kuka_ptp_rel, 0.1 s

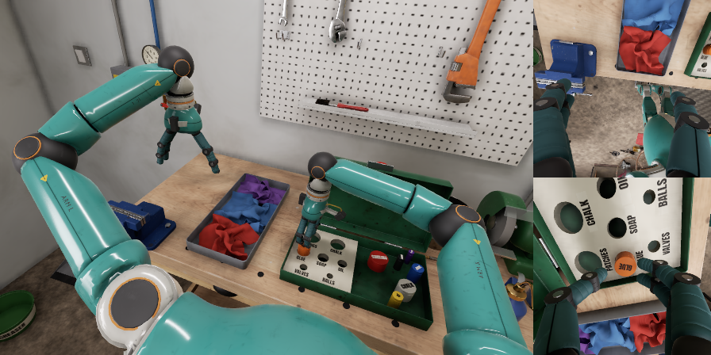R joints 113 33 -70 86 95 -95 -87, 482 30 86, 0 0 -100, -97 26 0, 39, tips 0 -29 146, 12 28 147, -12 27 147. L joints 135 93 -80 97 -63 114 -51, 416 357 297, 0 0 -100, 0 -100 0, 126, tips 0 75 145, 12 -74 147, -12 -74 147. Torso joints 428. Base. Camera -119 7 665, 81 22 -55, 29 -96 5

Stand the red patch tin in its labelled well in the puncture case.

R: PTP_REL {A1 -0.65, A2 2.24, A3 0.35, A4 1.43, A5 0.06, A6 -0.21, A7 1.14}
R: GRIP(44.1)
R: SET_thumb({thumb_x 0.0, thumb_y -1.4, thumb_z 0.0})
R: SET_index({index_x 0.0, index_y 1.3, index_z 0.0})
R: SET_middle({middle_x 0.0, middle_y 1.2, middle_z 0.0})
L: PTP_REL {A1 -0.02, A2 0.04, A3 -0.01, A4 -0.01, A5 -0.01, A6 -0.01, A7 -0.06}
